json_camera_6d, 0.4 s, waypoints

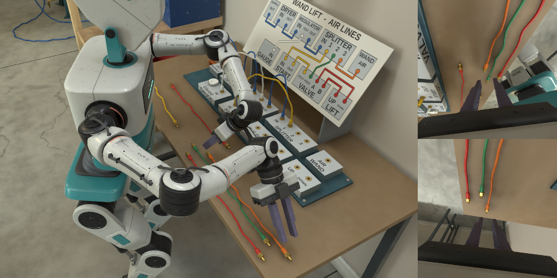R 220 268 1060, 29 94 18, 86 -33 38, 27. L 6 11 1347, -46 37 81, -62 52 -59, 35. Base. Camera 1783, 0 -75 -67
{"right": {"position": [0.220, 0.268, 1.060], "rotation": [-0.416, -0.044, 0.908, 0.863, -0.333, 0.380], "gripper": 0.027}, "left": {"position": [0.006, 0.011, 1.347], "rotation": [0.636, 0.772, 0.007, -0.622, 0.518, -0.588], "gripper": 0.035}, "base": [0.000, 0.000, 0.000]}

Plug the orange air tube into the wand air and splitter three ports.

{"right": {"position": [0.217, 0.314, 1.096], "rotation": [-0.397, -0.049, 0.916, 0.875, -0.320, 0.362], "gripper": 0.027}, "left": {"position": [0.012, 0.053, 1.382], "rotation": [0.632, 0.775, 0.003, -0.629, 0.514, -0.584], "gripper": 0.035}, "base": [0.000, 0.000, 0.000]}
